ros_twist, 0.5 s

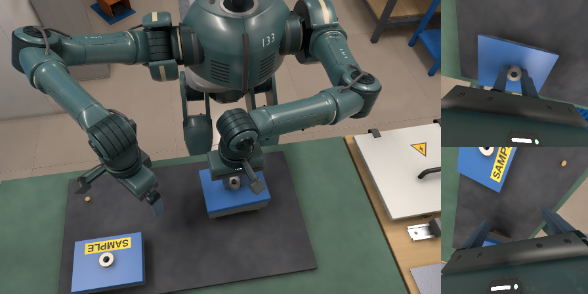R 457 -292 995, 1 0 -100, -77 -64 -1, 110. L 444 -81 958, 0 1 -100, 7 -100 -1, 27. Base. Camera 798 -166 1669, -54 8 -84, 16 99 0

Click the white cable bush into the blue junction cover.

right_twist: {linear: {x: 0.000, y: 0.000, z: 0.000}, angular: {x: 0.00, y: 0.00, z: 0.00}}
right_gripper: {position: 0.110}
left_twist: {linear: {x: -0.005, y: 0.001, z: -0.002}, angular: {x: 0.00, y: 0.00, z: 0.00}}
left_gripper: {position: 0.042}
cmd_vel: {linear: {x: 0.000, y: 0.000}, angular: {z: 0.000}}
